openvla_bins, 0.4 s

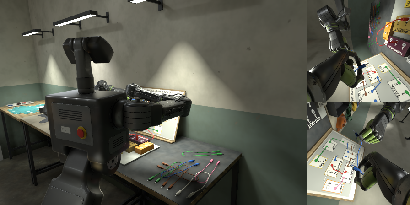R -53 -19 1324, 71 28 65, -60 -25 76, 0, tips 18 35 106, 19 55 108, 7 45 63, -10 43 56, -22 42 51. L -161 2 1405, 72 50 48, -53 -4 84, 0, tips 19 -35 106, 23 -55 108, 7 -45 63, -10 -43 56, -22 -42 51. Base. Camera 564, -4 -98 -21

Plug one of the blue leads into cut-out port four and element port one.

118 185 127 128 128 128 0 128 128 128 128 128 128 128 128 128 128 128 128 128 128 128 119 187 127 128 128 128 0 128 128 128 128 128 128 128 128 128 128 128 128 128 128 128 128 128 128
